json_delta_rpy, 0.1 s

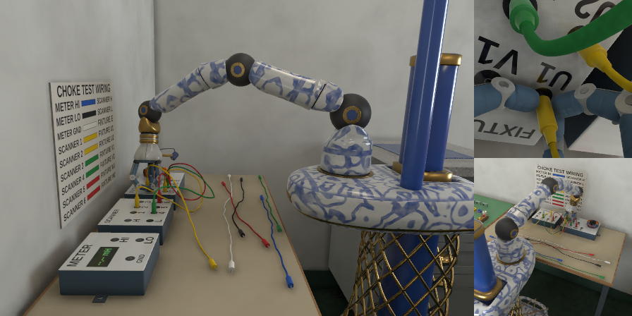R 655 -89 861, 0 26 -97, -1 97 26, 9, tips 0 -21 131, 7 4 132, -7 5 131. Base. Camera 413 1010 1210, -3 -98 -21, -100 3 3

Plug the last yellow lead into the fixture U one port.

{"arm": {"grip": 0.11, "thumb": {"thumb_x": 0.0, "thumb_y": -4.1, "thumb_z": -0.1}, "index": {"index_x": 3.2, "index_y": 1.3, "index_z": -0.1}, "middle": {"middle_x": -3.0, "middle_y": 1.5, "middle_z": -0.7}}}
